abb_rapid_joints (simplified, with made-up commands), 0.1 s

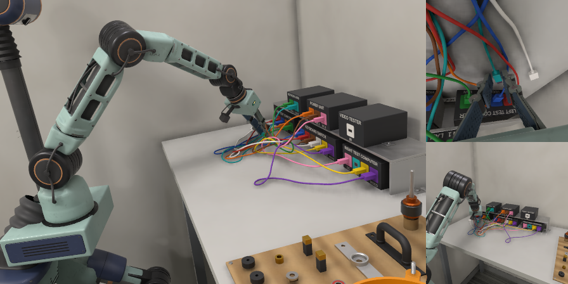R joints 3 36 40 93 -27 25 3, 619 340 25, 42 41 -81, -69 72 0, 22. Torso joints 145. Base. Camera 464 -976 444, -2 95 -32, 99 -3 -14
MoveAbsJ [2.9,35.8,40.4,93.1,-27.3,24.7,2.6], v10, fine, tool0;
g_MoveTo 21.8;
Set_torso [145.0];
Set_base [0.0,0.0,0.0];

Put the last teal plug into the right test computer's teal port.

g_MoveTo 0.0;
Set_base [0.1,0.0,0.0];
